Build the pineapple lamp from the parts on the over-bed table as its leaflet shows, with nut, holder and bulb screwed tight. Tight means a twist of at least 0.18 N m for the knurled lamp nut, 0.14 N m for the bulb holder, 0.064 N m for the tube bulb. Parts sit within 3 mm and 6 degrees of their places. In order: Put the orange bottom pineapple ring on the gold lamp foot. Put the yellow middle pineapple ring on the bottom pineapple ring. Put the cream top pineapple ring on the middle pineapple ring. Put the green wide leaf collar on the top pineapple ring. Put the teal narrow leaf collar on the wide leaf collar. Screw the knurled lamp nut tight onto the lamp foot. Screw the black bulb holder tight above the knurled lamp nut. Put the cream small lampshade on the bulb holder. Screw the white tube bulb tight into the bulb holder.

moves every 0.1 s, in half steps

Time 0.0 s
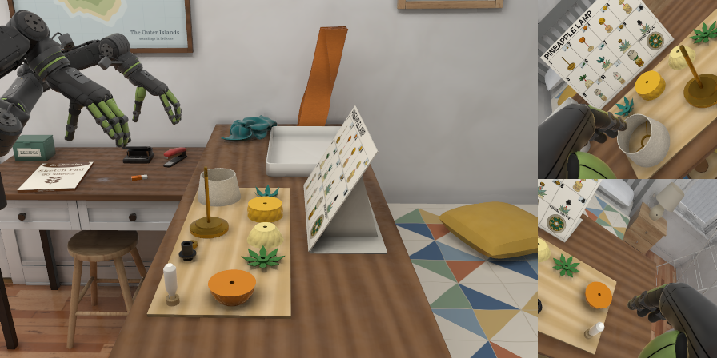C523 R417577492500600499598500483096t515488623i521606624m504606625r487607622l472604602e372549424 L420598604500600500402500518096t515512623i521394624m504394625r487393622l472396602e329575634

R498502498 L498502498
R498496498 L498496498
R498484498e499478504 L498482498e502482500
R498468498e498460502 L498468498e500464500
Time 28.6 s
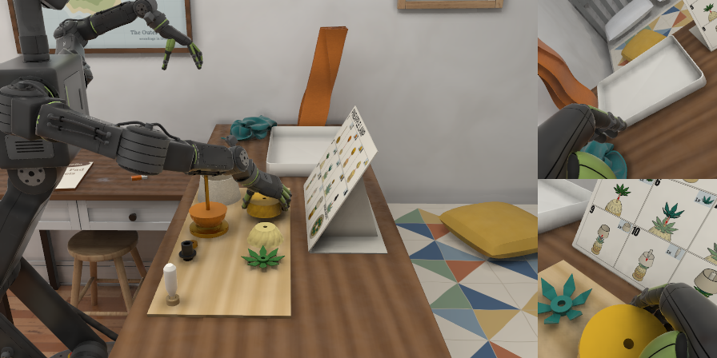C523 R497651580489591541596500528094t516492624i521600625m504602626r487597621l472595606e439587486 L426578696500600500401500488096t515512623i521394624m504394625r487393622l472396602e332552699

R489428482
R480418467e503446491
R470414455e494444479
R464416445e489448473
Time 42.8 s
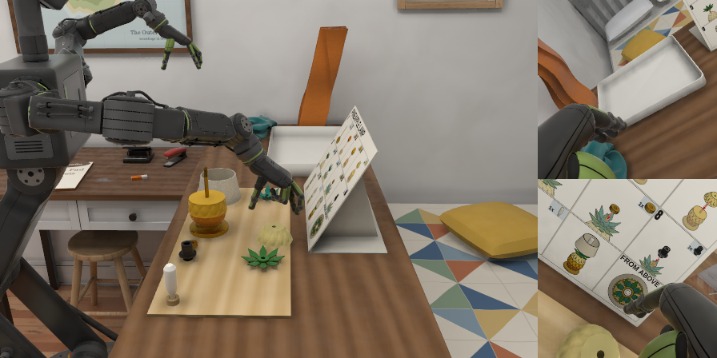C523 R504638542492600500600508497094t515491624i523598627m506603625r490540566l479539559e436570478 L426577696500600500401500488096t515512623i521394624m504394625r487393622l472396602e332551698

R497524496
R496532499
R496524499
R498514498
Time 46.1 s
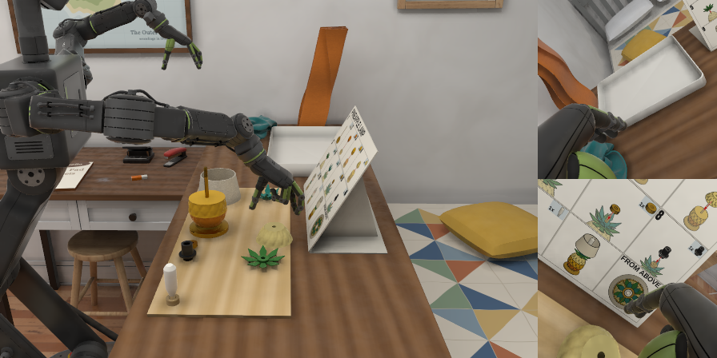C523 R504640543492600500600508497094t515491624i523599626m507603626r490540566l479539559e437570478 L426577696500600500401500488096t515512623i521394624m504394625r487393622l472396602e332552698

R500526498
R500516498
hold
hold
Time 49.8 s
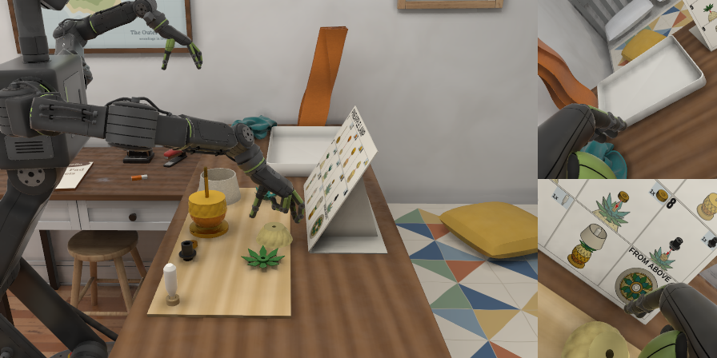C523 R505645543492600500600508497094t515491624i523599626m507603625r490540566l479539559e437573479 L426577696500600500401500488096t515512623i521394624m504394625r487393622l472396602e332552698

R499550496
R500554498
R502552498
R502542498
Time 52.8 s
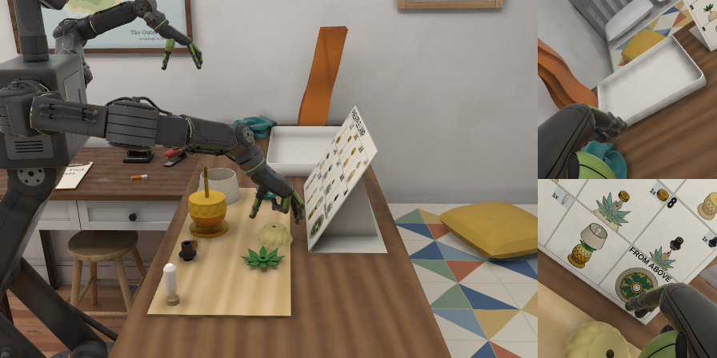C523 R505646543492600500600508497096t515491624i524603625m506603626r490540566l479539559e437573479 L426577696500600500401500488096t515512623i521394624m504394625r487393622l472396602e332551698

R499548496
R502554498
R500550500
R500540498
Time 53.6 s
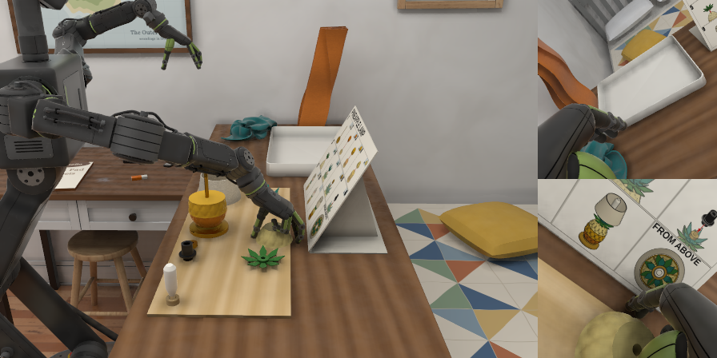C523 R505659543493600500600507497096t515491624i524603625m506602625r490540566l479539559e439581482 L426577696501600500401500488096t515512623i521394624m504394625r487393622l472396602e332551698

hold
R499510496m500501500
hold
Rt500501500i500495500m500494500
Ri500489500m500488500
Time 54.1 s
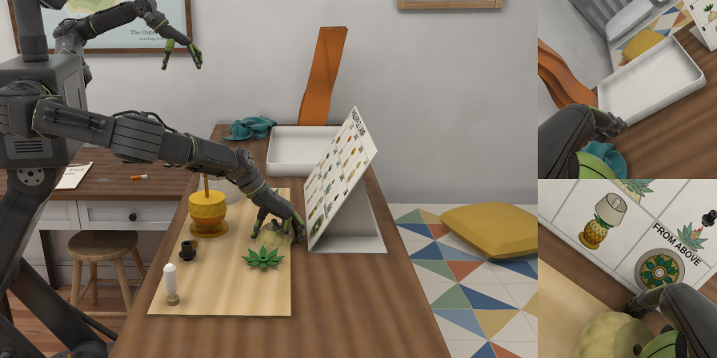C523 R505659543493600500600507497096t515491624i523601626m506602625r490540566l479539559e439581482 L426577696501600500401500488096t515512623i521394624m504394625r487393622l472396602e332551698

Ri500489499m500487500
Ri500490500m500487501
Rt500510502i500501501m500501501
Rt500520504i500499502m500499501r500500497l500500498
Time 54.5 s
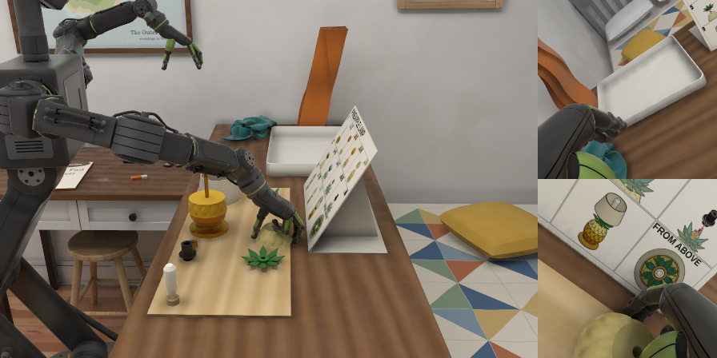C523 R506659543493600500600507497087t515490623i524592625m506593625r490540566l479539559e439581482 L426578696500600500401500488096t515512623i521394624m504394625r487393622l472396602e332551698

Rt501528503i499494501m500496500l501500497
Rt501525503i499490501m500493500r500500497
Rt501523502i499488501m500490500r500500497l501501498
Rr500500497l501501498
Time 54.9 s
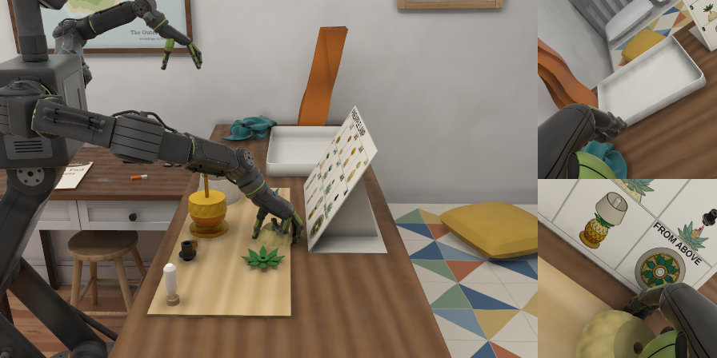C523 R505659543493600500600507497085t515495625i524595626m506595625r490540562l479539556e439581482 L426577696501600500401501488096t515512623i521394624m504394625r487393622l472396602e332551698

Rl500500498
Rr500500497l500500498
hold
Rr500501497l500501498
hold
R499504496
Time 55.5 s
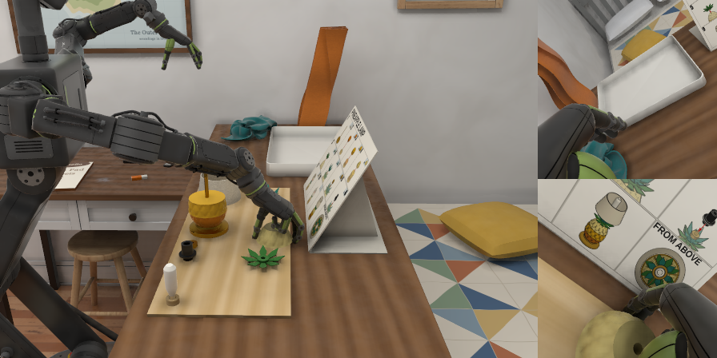C523 R505659543493600500600507497085t515494625i524595626m506595625r490540558l479541553e439581482 L426577696500600500401500488096t515512623i521394624m504394625r487393622l472396602e332551698

R497494496r500501499l500501498
R497480496
R499456496
R498436498r499501499
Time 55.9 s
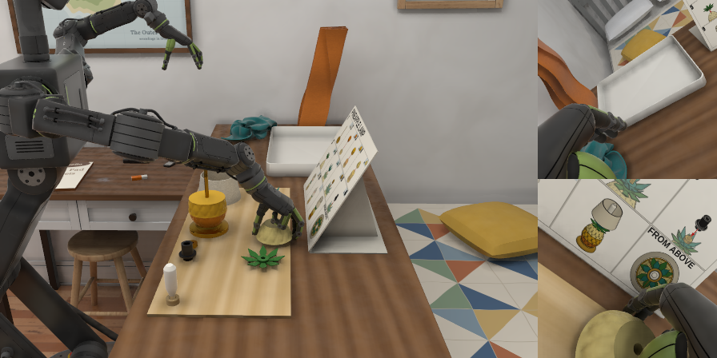C523 R505655543492600500600508497085t515495625i524595626m506595625r490541557l478542551e438578481 L426578696500600500401500488096t515512623i521394624m504394625r487393622l472396602e332551698

R490420500e509446519
R482414499
R465416500
R449422501
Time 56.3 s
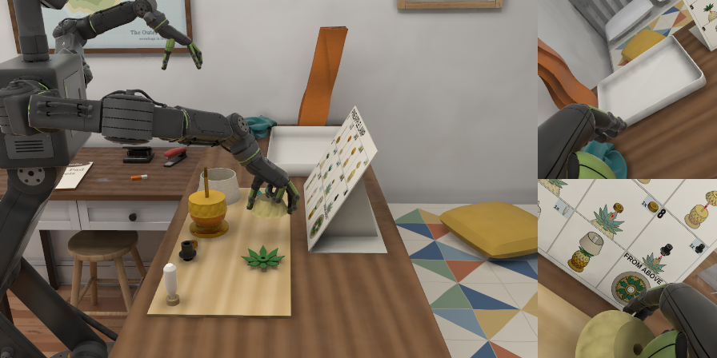C523 R501637543492600500600508497084t515495625i524595626m506595625r490542556l478542551e436568476 L426578696500600500401500488096t515512623i521394624m504394625r487393622l472396602e332551698

R435428501
R425430503
R421434504
R423440503
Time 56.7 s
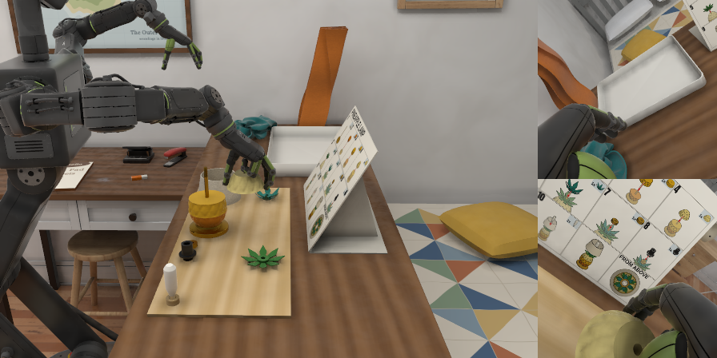C523 R485621545493600500600507497084t515495625i524595626m506595625r490542556l478542551e430561469 L426577696500600500401500488096t515512623i521394624m504394625r487393622l472396602e332551698

R431450502
R443462500
R463478498e519466537
R479490498
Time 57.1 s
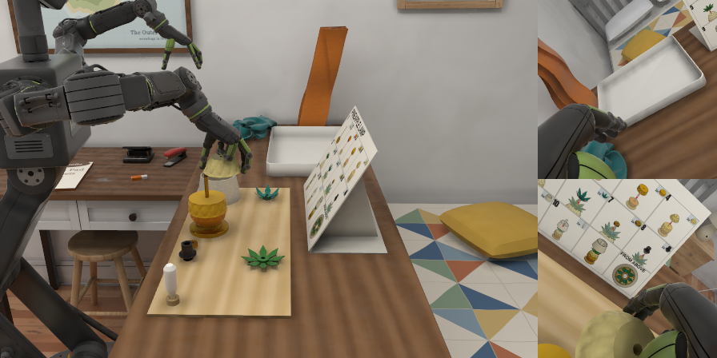C523 R473612546493600500600507497084t515495625i524595626m506595625r490542556l478542551e426556466 L426577696500600500401500488096t515512623i521394624m504394625r487393622l472396602e332551698

R489498498
hold
hold
R501502496
hold
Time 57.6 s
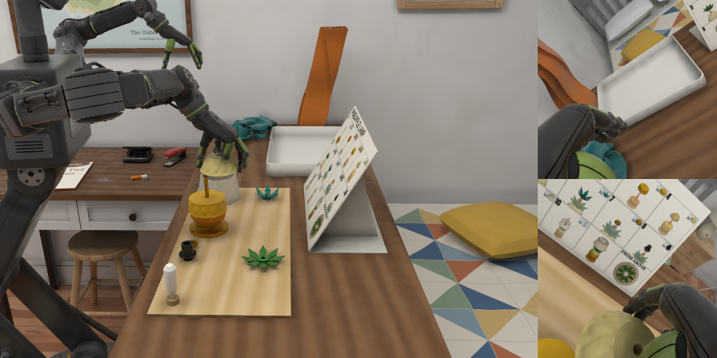C523 R472612546492600500600508497084t515495625i524595626m506595625r490542556l478542551e426556466 L426577696500600500401500488096t515512623i521394624m504394625r487393622l472396602e332552698

hold
R493502505
R482502515
R467502532498500502500
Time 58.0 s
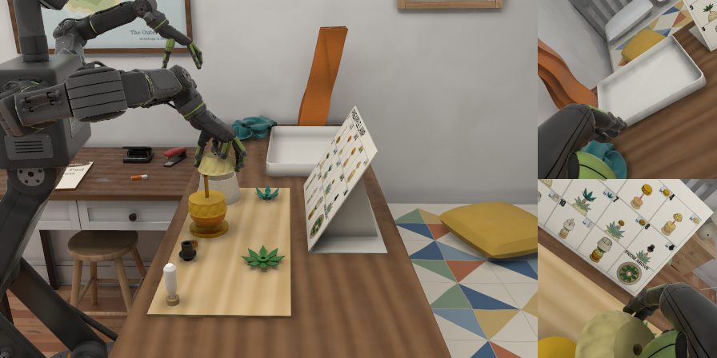C523 R469612549492600500600508497084t515495625i524595626m506595625r490542556l478542551e427555467 L426577696500600500401500488096t515512623i521394624m504394625r487393622l472396602e332551698

R459502542496500503500
R462502537
R472506525498500500500
R485512509
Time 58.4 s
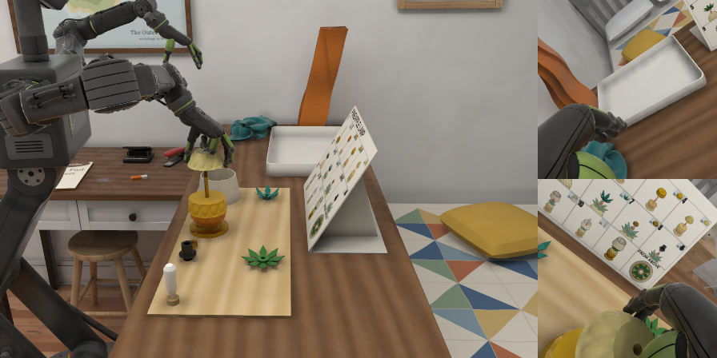C523 R462613557491600498600509497084t515495625i524595626m506595625r490542556l478542551e431553474 L426578696500600500401500488096t515512623i521394624m504394625r487393622l472396602e332551698

R496520499
R501526496
R501532496
R501542496
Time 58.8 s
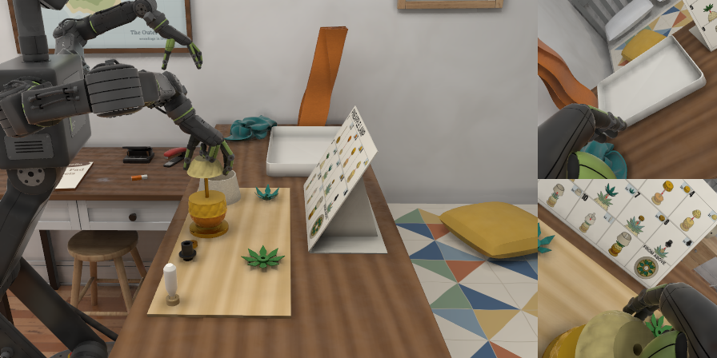C523 R462619557491600498600509497084t515495625i524595626m506595625r490542556l478542551e432555475 L426577696500600500401500488096t515512623i521394624m504394625r487393622l472396602e332551698

R501552496
R501562496e537512560
R501564496t501521502i498488501m501491500r500501500
R501554496
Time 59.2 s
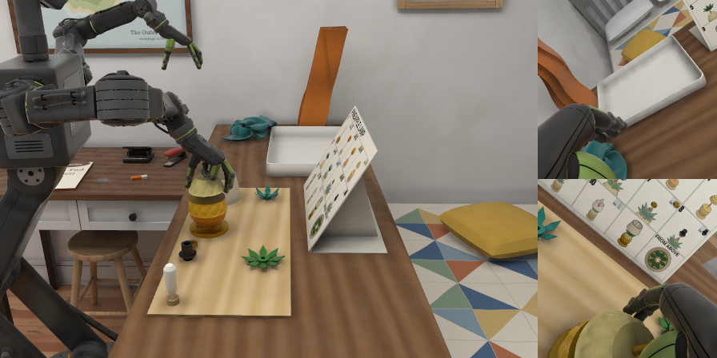C523 R462631557491600498600509497084t515496625i523595626m506595625r490542556l478542551e435561477 L426578696500600500401500488096t515512623i521394624m504394625r487393622l472396602e332551698

R499542496
R499526496
R499514496
hold
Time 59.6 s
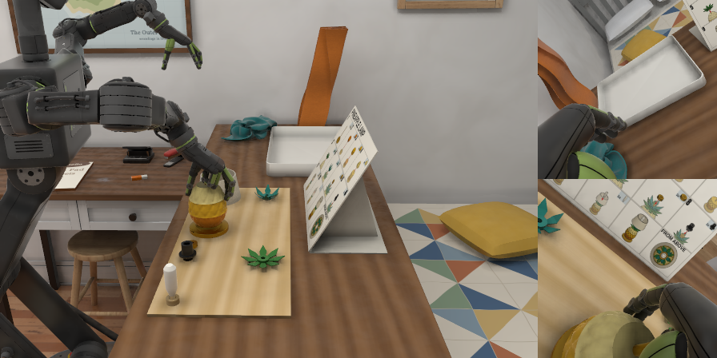C523 R462635557491600498600509497084t514495625i523595626m506595625r490543556l478542551e436564478 L426577696500600500401500488096t515512623i521394624m504394625r487393622l472396602e332551698

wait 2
R501504494t501510502i500494501m500495500
R499502494t501500500i501500500m500500501
Rt500498500i500502500m500502500
R499500496t500497499i499504500m500504500
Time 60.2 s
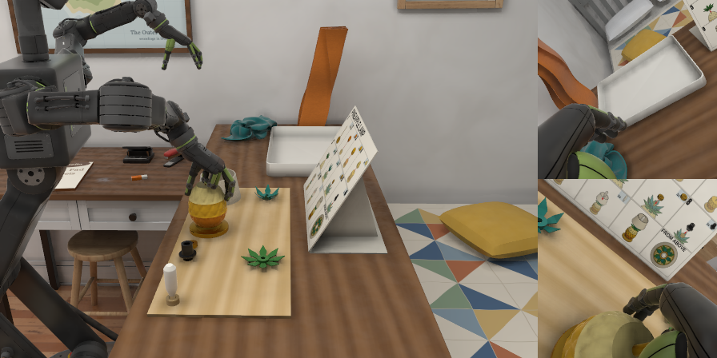C523 R462635557491600498600509497087t515493625i524596626m506596626r490543556l478542551e436564477 L426578696500600500401500488096t515512623i521394624m504394625r487393622l472396602e332551698

Rt500495499i499508499m500512499r500499502l500499501
Ri500508499r500499504l501498505
Rt500497499m500507500l500499504
Rr500499506l501498504
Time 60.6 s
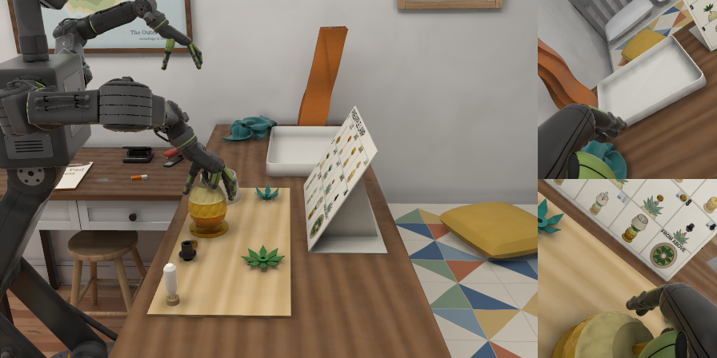C523 R462635557491600498600509497096t515489623i523604625m506606625r490542559l478540553e436564478 L426577696500600500401500488096t515512623i521394624m504394625r487393622l472396602e332551698

Ri501502499r500499505l500499504
Rr500499505l501499504
Rr500500502
Rr500500502
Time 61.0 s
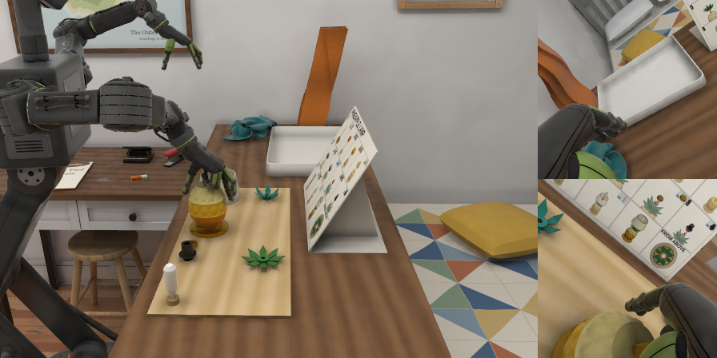C523 R462635557491600498600509497096t515488623i524602626m506607625r490541565l479539559e436563478 L426577696500600500401500488096t515512623i521394624m504394625r487393622l472396602e332551698

R501502494l500500501
hold
R501502494
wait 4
R501494496
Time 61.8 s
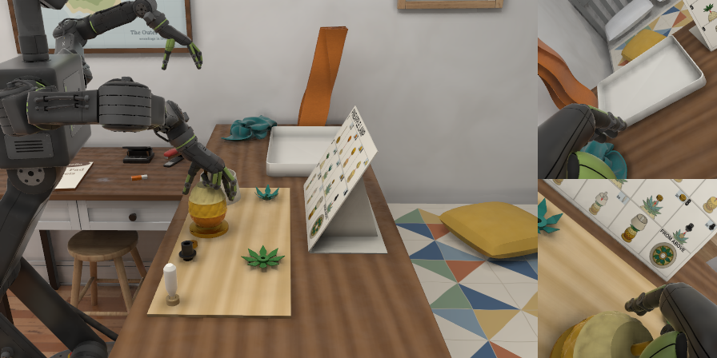C523 R462635557491600498600509497096t515488623i524602626m506607625r490541566l478539559e436563477 L426577696500600500401500488096t515512623i521394624m504394625r487393622l472396602e332551698

R501484494
R504464489
R511450482502504500500
R526450463504508497500
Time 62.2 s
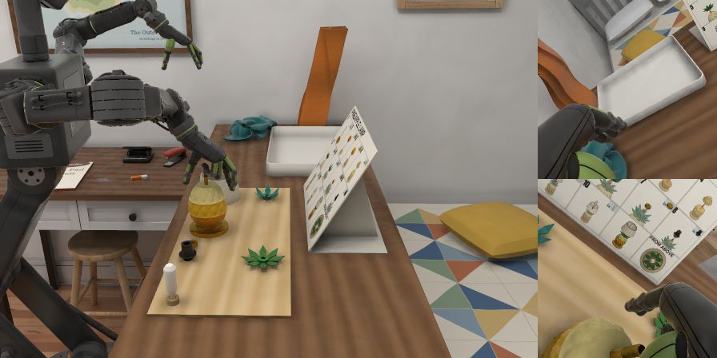C523 R463626555491600499600508495096t515488623i524602626m506607625r490541566l478539559e433560475 L426578696500600500401500488096t515512623i521394624m504394625r487393622l472396602e332551698

R537462447506510497500
R539486446506512497500
R536508451504510497500
R533520456504510497500
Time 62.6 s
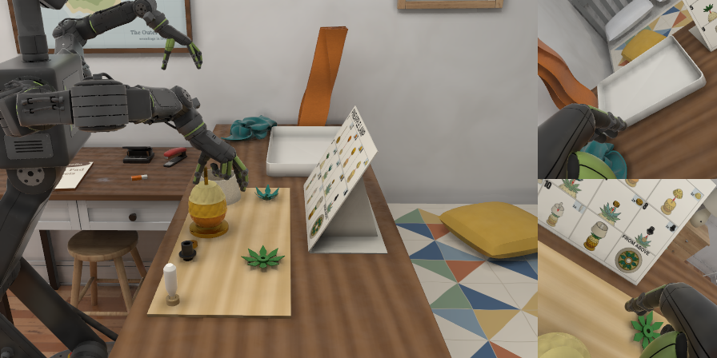C523 R471624544494600503599507488096t515488623i524602626m506607625r490541566l478539559e428560467 L426577696500600500401500488096t515512623i521394624m504394625r487393622l472396602e332551698

R530520460504510497500
R519514472
hold
hold
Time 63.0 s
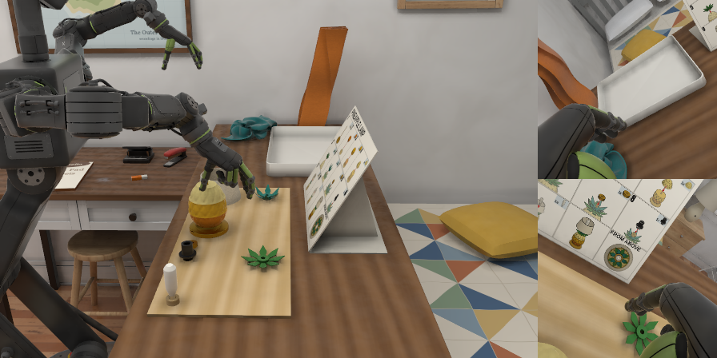C523 R475626540495600505599506484096t515488623i524602626m506607625r490541566l478539559e426562464 L426577696500600500401500488096t515512623i521394624m504394625r487393622l472396602e332551698

hold
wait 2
R500502498
hold
hold
